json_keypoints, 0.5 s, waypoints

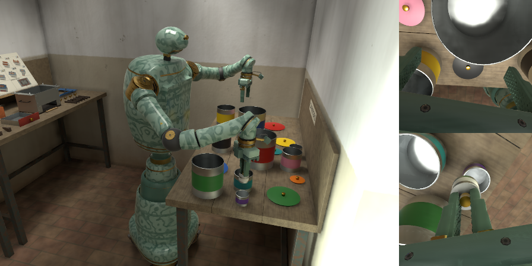R 572 -281 954, 1 1 -100, 76 -64 0, 14. L 379 377 1067, 1 1 -100, 0 -100 -1, 110. Base. Camera 802 -1241 1537, -37 84 -39, 91 41 1
{"right": {"points": [571.4, -281.7, 1073.7, 559.6, -270.0, 953.6, 585.3, -291.7, 953.7]}, "left": {"points": [378.6, 376.5, 1186.6, 379.3, 312.2, 1066.2, 379.4, 442.2, 1067.0]}, "base": [0.0, 0.0, 0.000]}

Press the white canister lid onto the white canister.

{"right": {"points": [575.7, -302.6, 1054.1, 569.7, -296.0, 934.0, 585.2, -309.1, 934.3]}, "left": {"points": [378.7, 376.8, 1186.2, 379.3, 312.6, 1065.8, 379.4, 442.6, 1066.6]}, "base": [0.0, 0.2, 0.000]}
